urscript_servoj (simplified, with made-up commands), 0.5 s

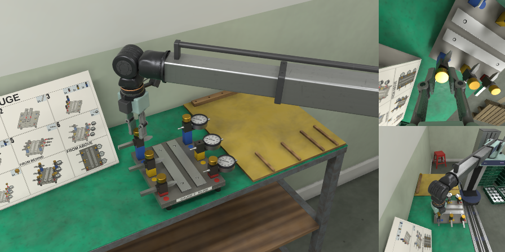R joints 41 92 263 263 0 -93 -70, 794 -644 146, 0 0 -100, -49 87 0, 24. Torso joints 702. Base. Camera 1103 341 926, -35 -72 -60, -89 45 -3
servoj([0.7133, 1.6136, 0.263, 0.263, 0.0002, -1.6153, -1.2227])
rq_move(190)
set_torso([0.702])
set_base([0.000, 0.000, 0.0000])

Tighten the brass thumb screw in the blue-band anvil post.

servoj([0.7137, 1.6135, 0.263, 0.263, 0.0016, -1.6134, 0.1544])
rq_move(254)
